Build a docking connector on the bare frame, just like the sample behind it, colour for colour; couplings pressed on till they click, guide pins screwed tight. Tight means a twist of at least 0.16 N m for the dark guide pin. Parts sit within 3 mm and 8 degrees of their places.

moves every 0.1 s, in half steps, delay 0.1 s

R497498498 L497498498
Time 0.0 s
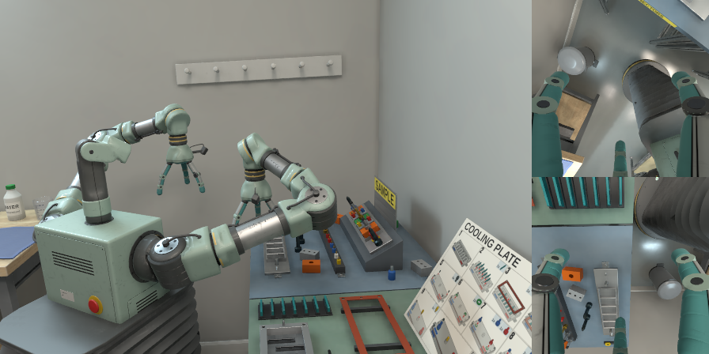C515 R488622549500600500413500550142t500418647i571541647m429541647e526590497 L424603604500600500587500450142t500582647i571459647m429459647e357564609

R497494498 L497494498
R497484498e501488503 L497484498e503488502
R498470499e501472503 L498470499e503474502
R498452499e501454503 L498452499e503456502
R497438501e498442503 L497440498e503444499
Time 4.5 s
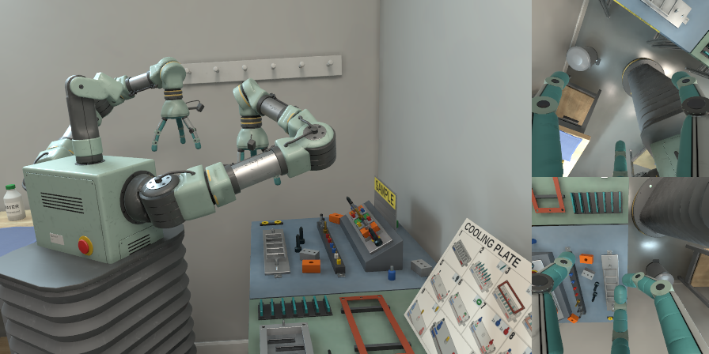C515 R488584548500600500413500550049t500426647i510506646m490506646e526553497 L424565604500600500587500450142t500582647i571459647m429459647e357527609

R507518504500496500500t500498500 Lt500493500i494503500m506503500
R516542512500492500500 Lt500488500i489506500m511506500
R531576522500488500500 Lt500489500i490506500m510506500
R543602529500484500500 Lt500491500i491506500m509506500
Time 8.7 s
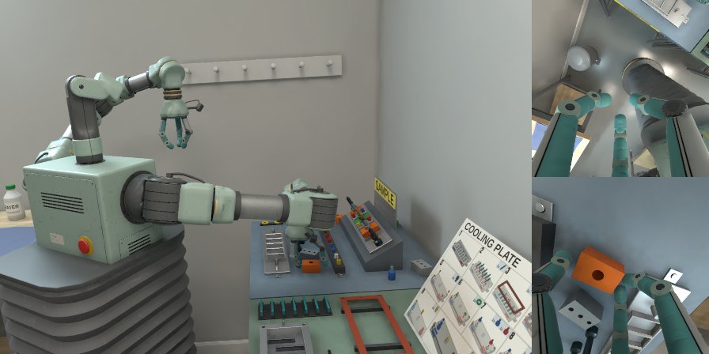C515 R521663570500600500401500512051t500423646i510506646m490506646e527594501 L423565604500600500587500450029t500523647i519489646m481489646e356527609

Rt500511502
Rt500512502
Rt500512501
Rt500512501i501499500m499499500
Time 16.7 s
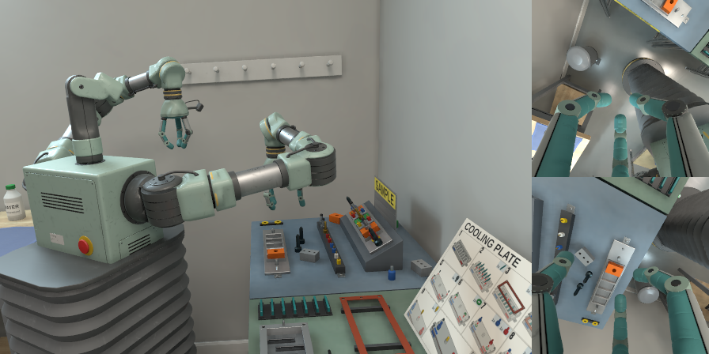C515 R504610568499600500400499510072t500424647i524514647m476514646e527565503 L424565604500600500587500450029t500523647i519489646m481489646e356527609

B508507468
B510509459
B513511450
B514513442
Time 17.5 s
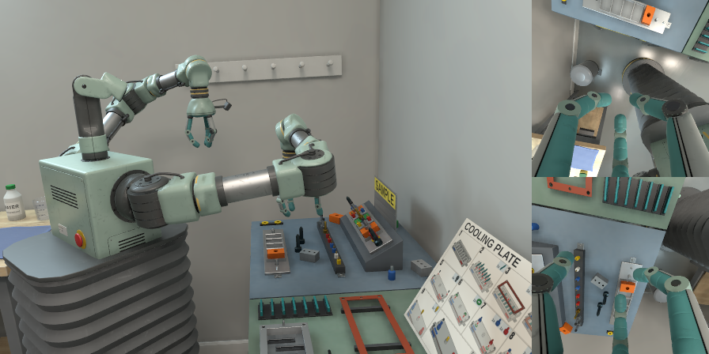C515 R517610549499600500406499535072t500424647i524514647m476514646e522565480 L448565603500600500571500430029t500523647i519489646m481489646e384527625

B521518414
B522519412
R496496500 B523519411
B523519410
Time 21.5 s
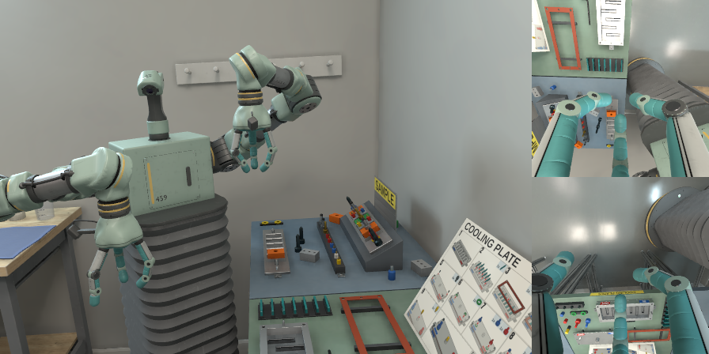C515 R419610450501600500556499583072t500424647i524514647m476514646e351565461 L489565504500600500415500447029t500523647i519489646m481489646e525527561

B496516451
B496513459
B497510468
B497507478
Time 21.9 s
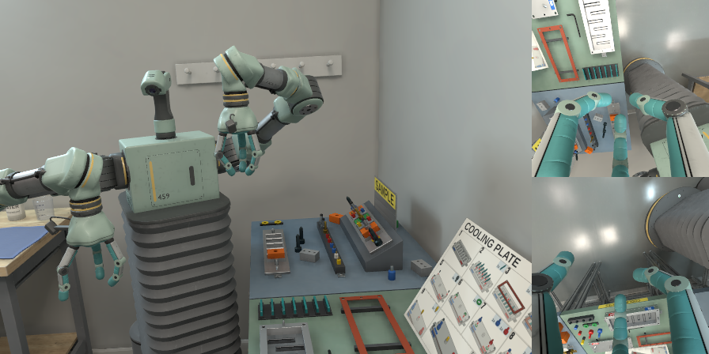C515 R405610455501600500567499574072t500424647i524514647m476514646e339565476 L481565499500600500408500460029t500523647i519489646m481489646e525527550

B498504488
hold
hold
hold
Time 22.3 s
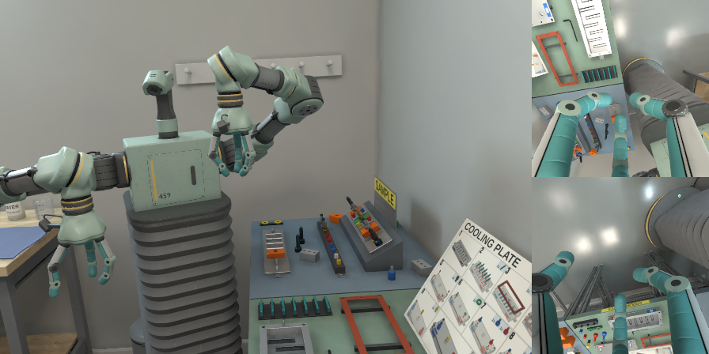C515 R400610458501600500570499571072t500424647i524514647m476514646e335565481 L479565498500600500407500464029t500523647i519489646m481489646e525527547

hold
hold
hold
Lt500516501i493504501m507504501
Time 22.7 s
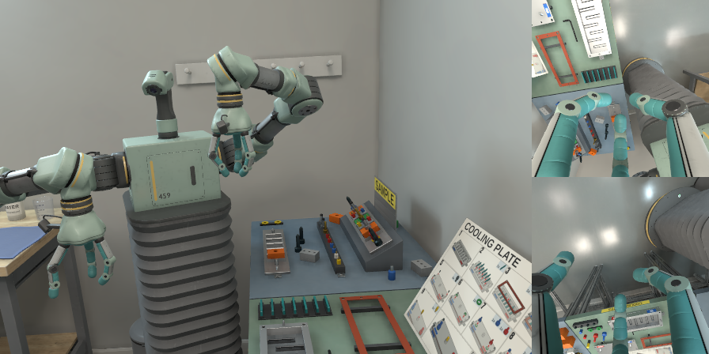C515 R400610457501600500570499571072t500424647i524514647m476514646e335565481 L479565498500600500407500464029t500523647i519489646m481489646e525527547

Lt500518502
Lt500519501i492505500m508505500
Lt500518499
Lt500516498
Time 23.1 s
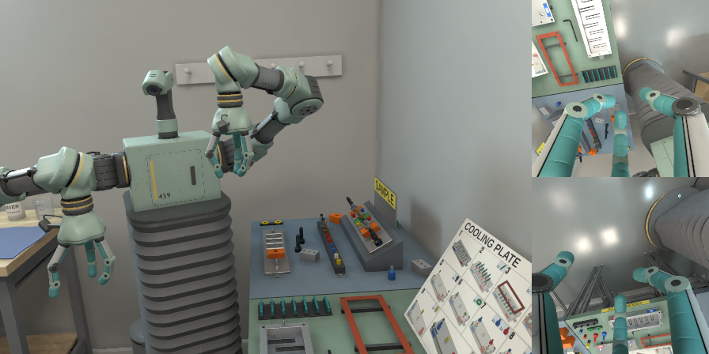C515 R400610457501600500570499571072t500424647i524514647m476514646e335565481 L479565498500600500407500464031t500541648i513492648m487492648e525527547

hold
hold
Lt500501500
hold
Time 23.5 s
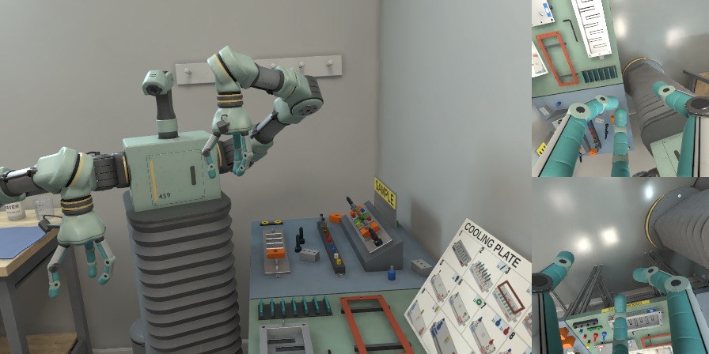C515 R400610457501600500570499571072t500424647i524514647m476514646e335565481 L479565498500600500407500464037t500556646i510494647m490494647e525527547

hold
L507522508500484500500
L514546517500464500500
L534574537500438500500
L555586561500420500500
L578586585499404502500
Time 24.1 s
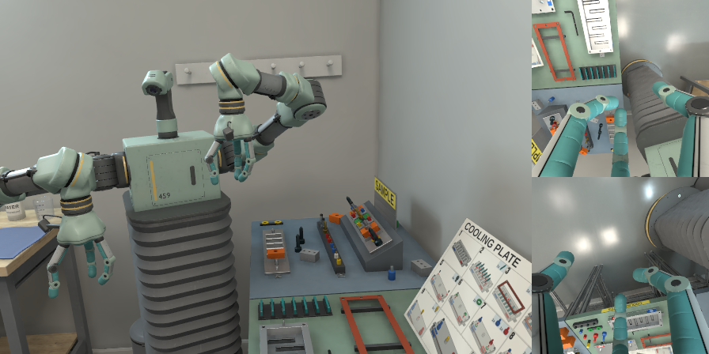C515 R400610457501600500570499571072t500424647i524514647m476514646e335565481 L480571499500600501413501451037t500556646i510494647m490494647e528531547

L593578603499396502500
L601564614500392500500
L605554619500390500500
L606546622502390501500
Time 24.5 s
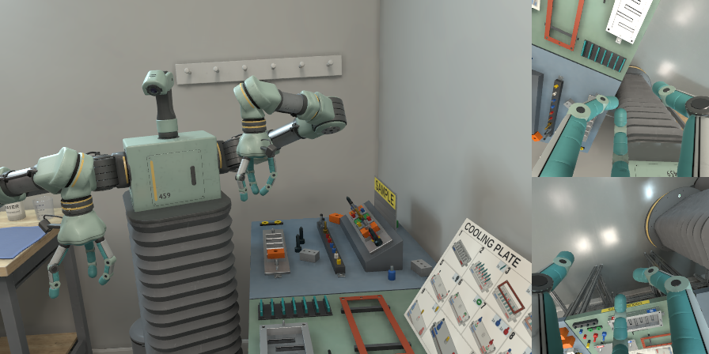C515 R401610457501600500570499571072t500424647i524514647m476514646e335565481 L493583513499600500449499414037t500556647i510494647m490494647e544543557

L607540620500390500500
L609534621502390501500
L608530623503392499500
L610526624503392499500
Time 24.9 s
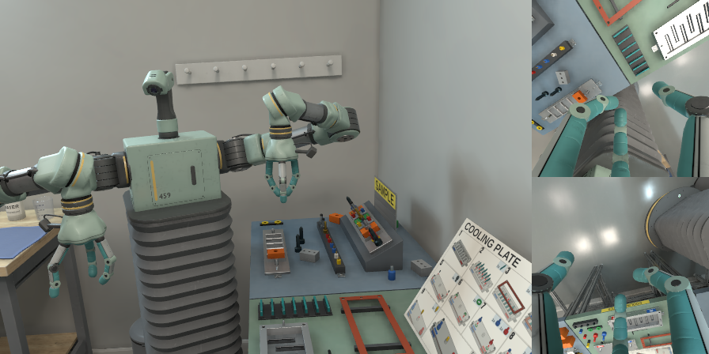C515 R401610457501600500570499571072t500424647i524514647m476514646e335565481 L509590531499600499505499400037t500556647i510494647m490494647e557553579

L610526624503392499500
L610522624500392500500
L608520623500392500500
L608518623501392498500
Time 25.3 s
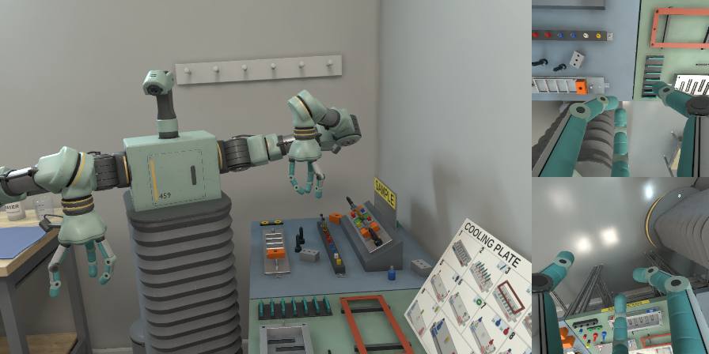C515 R401610457501600500570499571072t500424647i524514647m476514646e335565481 L527595550499600500559500419037t500556647i510494647m490494647e563562605

L604518621503394499500
L593516608503404499500
L581512593502418501500
L570510580500428500500
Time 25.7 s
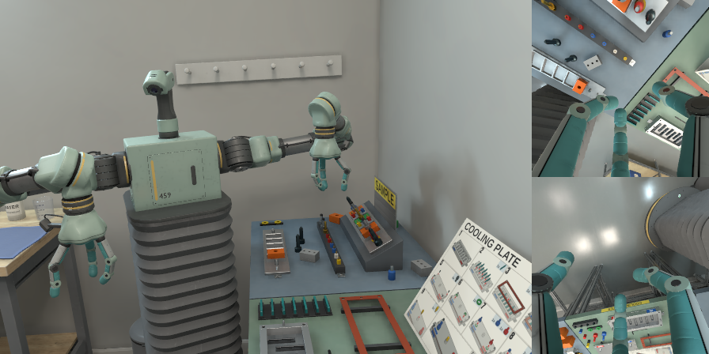C515 R401610458501600500570499571072t500424647i524514647m476514646e335565481 L543598568499600499593500463037t500556647i510494647m490494647e560571629

L575508583501426498500
Re503498499 L586510596501414498500e454498598
L600510611503402499500e443486606
L607510620503396499500e439476604
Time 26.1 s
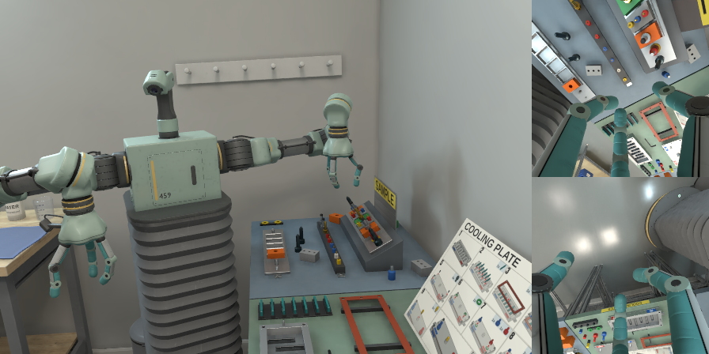C515 R401610457500600500570499571072t500424647i524514647m476514646e335565481 L555600581499600499600501504037t500556647i510494647m490494647e555576643

L610510624501392498500e441468588
L610512624501392498500e444460574
L610512624501392498500e450458561
L608512623501392498500e463462541
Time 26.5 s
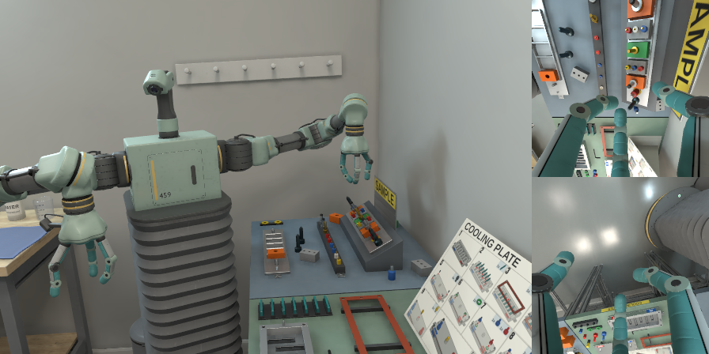C515 R401610458500600500570499571072t500424647i524514647m476514646e335565481 L572602600499600499582501557037t500556647i510494647m490494647e545572658

L608512623501392498500e474466526
L608514623501390498500e486478513
L610518624501390498500
L610520624503392499500
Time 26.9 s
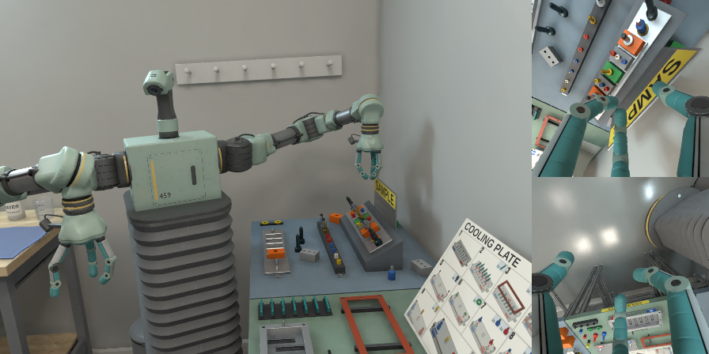C515 R401610457500600500570499571072t500424647i524514647m476514646e335565481 L589605618499600499538501593037t500556647i510494647m490494647e540566664

L608524623503412499500
L605528619503444499500
L593536608501472498500
L576546589
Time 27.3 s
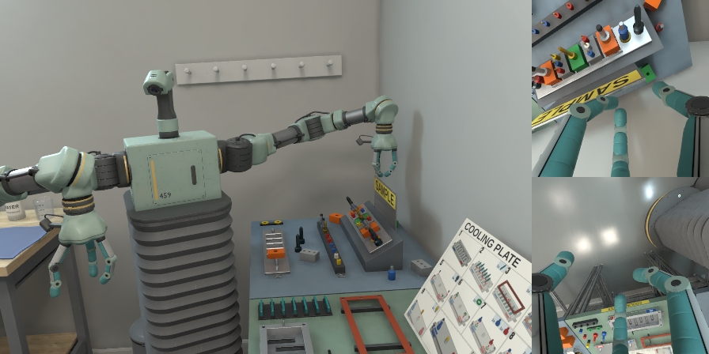C515 R401610458500600500570499571072t500424647i524514647m476514646e335565481 L606608637499600499488501599037t500556647i510494647m490494647e543566661

L551556561
L528562532
L509564512e510540494
L501566503
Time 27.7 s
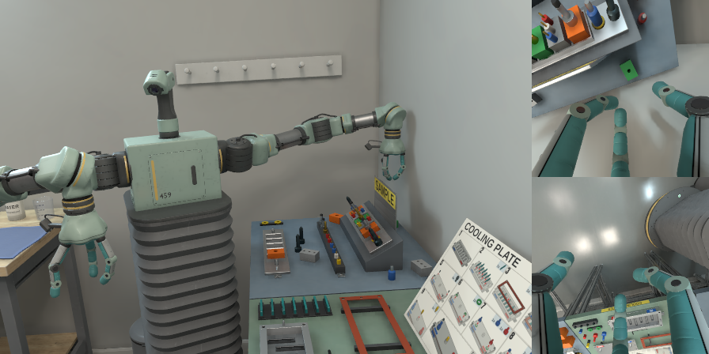C515 R401610458500600500570499571072t500424647i524514647m476514646e335565481 L617617649499600499483501599037t500556647i510494647m490494647e548568655

L498566499
L498566499
L498566499
L497566501
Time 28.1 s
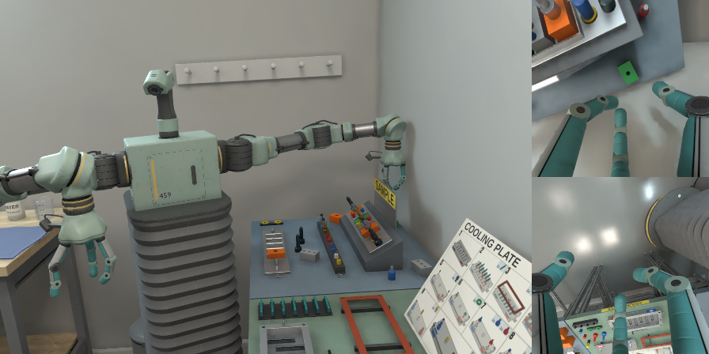C515 R401610458500600500570499571072t500424647i524514647m476514646e335565481 L617627649500600500484500599037t500556647i510494647m490494647e547574655

L497566501
L497566501
L497566501
L497566501e501534494
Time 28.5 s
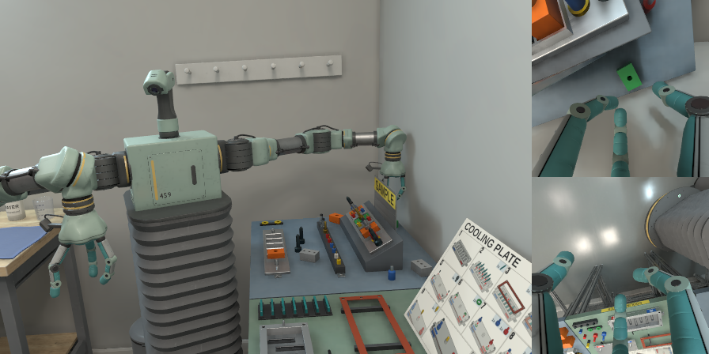C515 R401610458500600500570499571072t500424647i524514647m476514646e335565481 L617638649500600500484500599037t500556647i510494647m490494647e547578656

L497554501e501530494
hold
hold
hold
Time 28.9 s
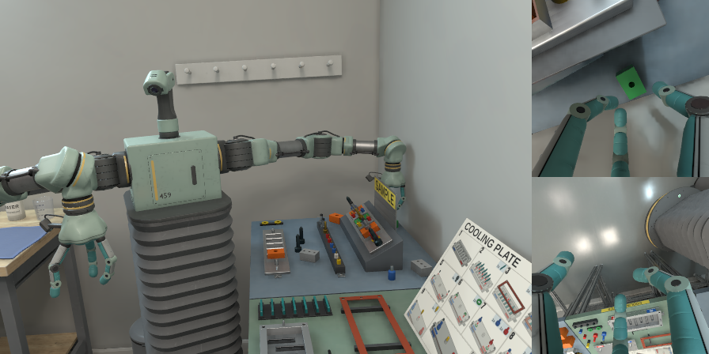C515 R401610458500600500570499571072t500424647i524514647m476514646e335565481 L617648649500600500484500599037t500556647i510494647m490494647e547583655

hold
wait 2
L496496500
L494496499
hold
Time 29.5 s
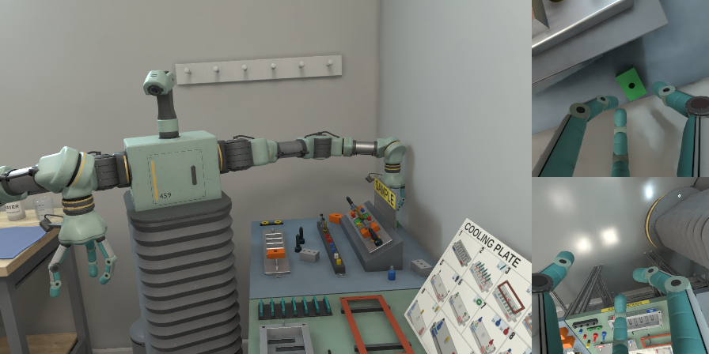C515 R401610458500600500570499571072t500424647i524514647m476514646e335565481 L617648649500600500484500599037t500556647i510494647m490494647e547583655

hold
hold
hold
L500516500
L502536501
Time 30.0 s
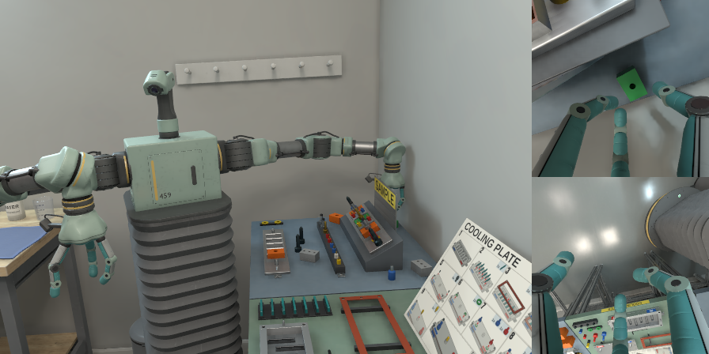C515 R401610458500600500570499571072t500424647i524514647m476514646e335565481 L617648649500600500484500599037t500556647i510494647m490494647e547583656

L504552500
L506552501
L506536501
hold
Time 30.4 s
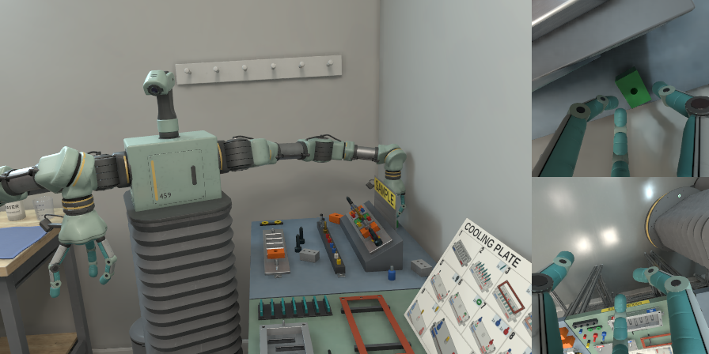C515 R401610458500600500570499571072t500424647i524514647m476514646e335565481 L618656649499600500484500599037t500556647i510494647m490494647e548586654

hold
hold
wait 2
L495508502501500498500
L495520502
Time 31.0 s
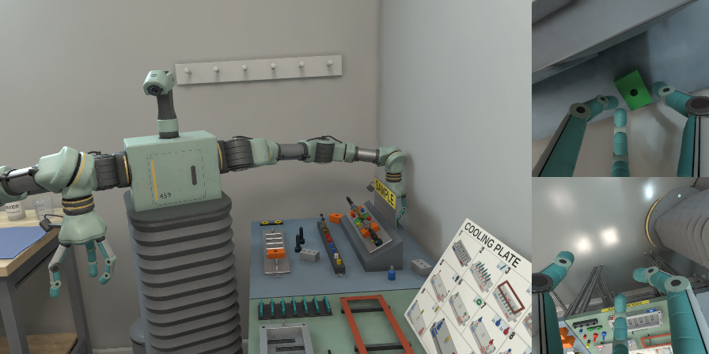C515 R401610458500600500570499571072t500424647i524514647m476514646e335565481 L618657649500600500484500599037t500556647i510494647m490494647e549586652

L492528502
L495526502
L496518503
hold
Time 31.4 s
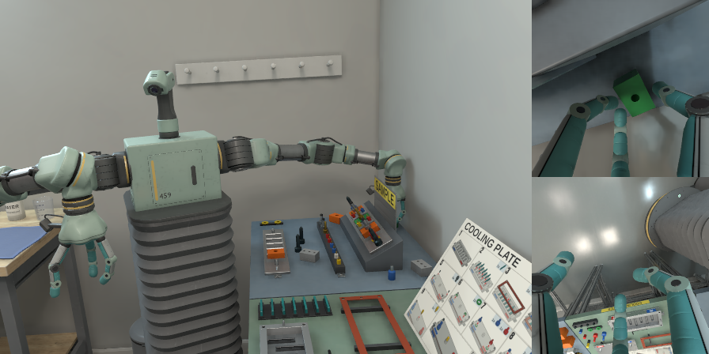C515 R401610458500600500570499571072t500424647i524514647m476514646e335565481 L618661649500600500484500599037t500556647i510494647m490494647e549588652

L497500501
hold
hold
hold
Lt500485500
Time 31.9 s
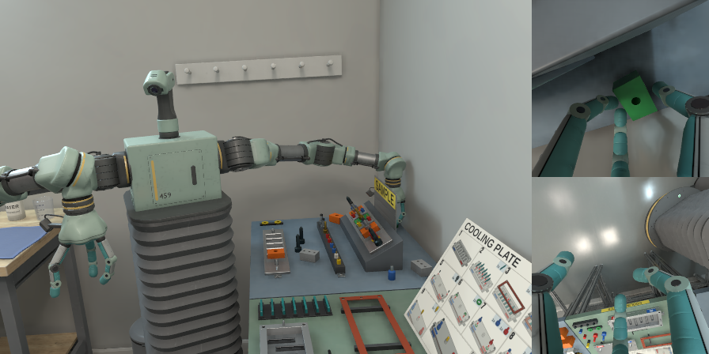C515 R401610458500600500570499571072t500424647i524514647m476514646e335565481 L618663649500600500484500599037t500556647i510494647m490494647e549589652

Lt500486501
Lt500487501
Lt500488500
Lt500486499i499501499m500501499
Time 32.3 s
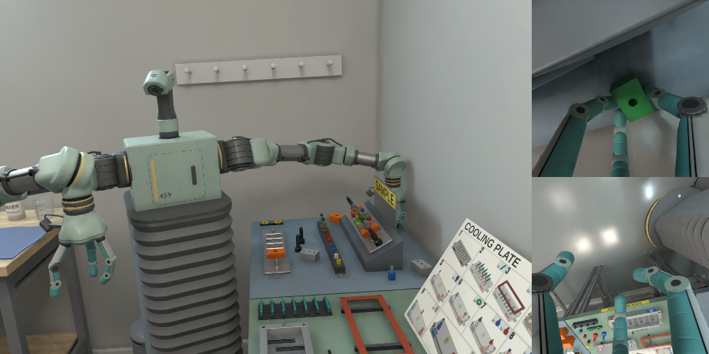C515 R401610458500600500570499571072t500424647i524514647m476514646e335565481 L618662649500600500484500599030t500544648i510493647m490493647e549589652

Li499503498m501503498
Li499506498m501506498
Li499509497m502509497
Li499511497m502511497
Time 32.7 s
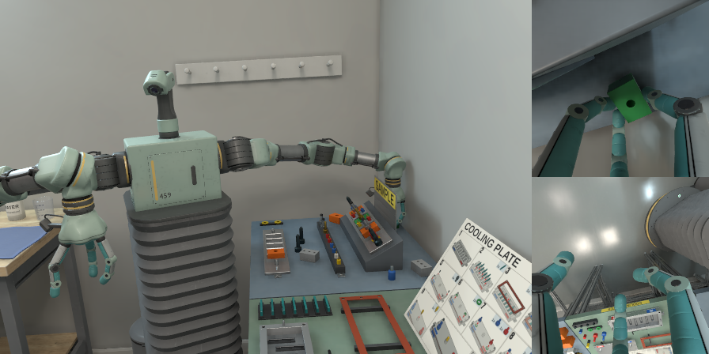C515 R401610458500600500570499571072t500424647i524514647m476514646e335565481 L618662649500600500484500599029t500541648i510491647m489491647e549589652

hold
hold
hold
hold
L495480502
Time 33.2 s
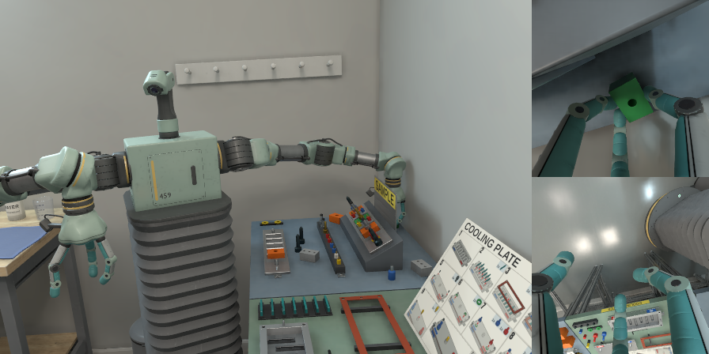C515 R401610457500600500570499571072t500424647i524514647m476514646e335565481 L618662649500600500484500599028t500542649i511494646m490493646e549589652

L492458502
L490434501e494478519
L490420501e491470520
L494412499e495468513
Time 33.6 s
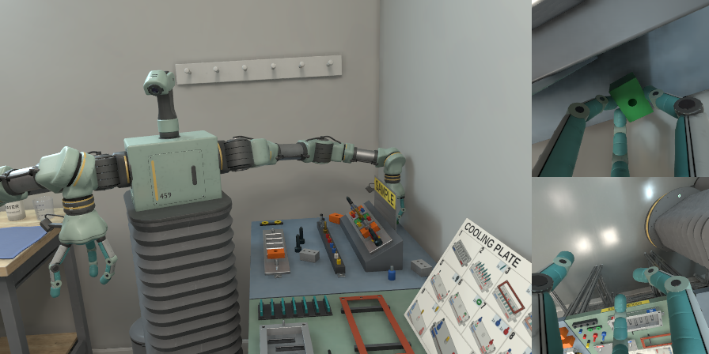C515 R401610458500600500570499571072t500424647i524514647m476514646e335565481 L617657649500600500484500599028t500543649i511494646m490494646e548587654

L496410500e498466508
L497410501
L497410501
L497412501
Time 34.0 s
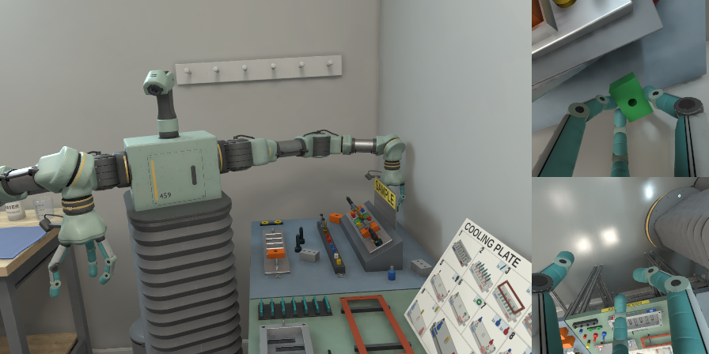C515 R401610457500600500570499571072t500424647i524514647m476514646e335565481 L617643649501600500484500599028t500543649i511494646m490494646e547582656

L496412500
L496410500
L497410498
L497410501
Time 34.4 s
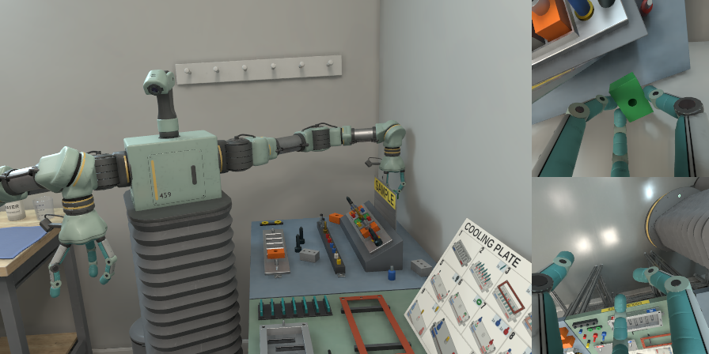C515 R401610458500600500570499571072t500424647i524514647m476514646e335565481 L617630649500600500484500599028t500543649i511494646m490494646e546576657

L498412499e509464484
L497412501e510464483
L497412498
L487412490
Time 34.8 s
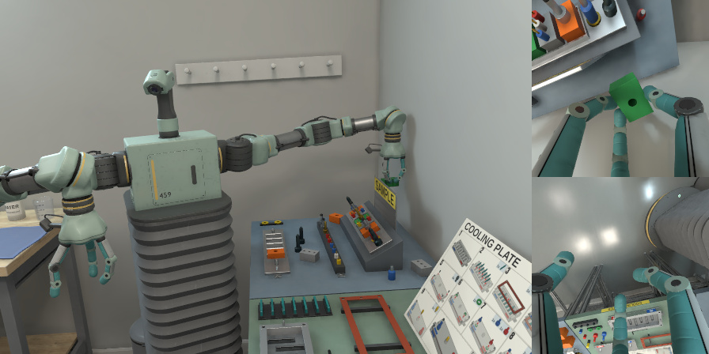C515 R401610458500600500570499571072t500424647i524514647m476514646e335565481 L617617649500600500484500599028t500543649i511494646m490494646e547569655

L474416474
L450426447
L424442418500502500500
L405464396500514500500
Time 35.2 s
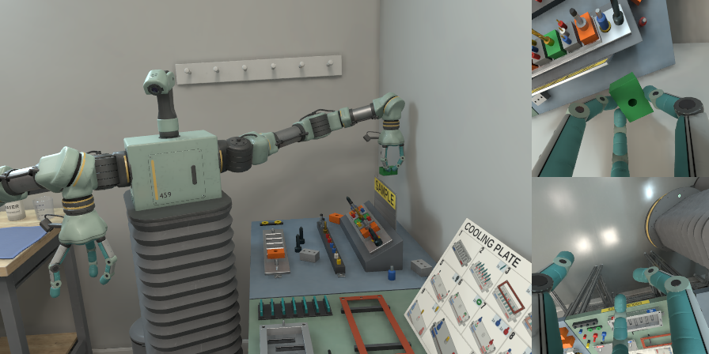C515 R401610458500600500570499571072t500424647i524514647m476514646e335565481 L613605644501600500484500599028t500543649i511494646m490494646e546563656

L394482383500528500500
L388498377499542502500
L387508375499552502500
L387514375499558502500
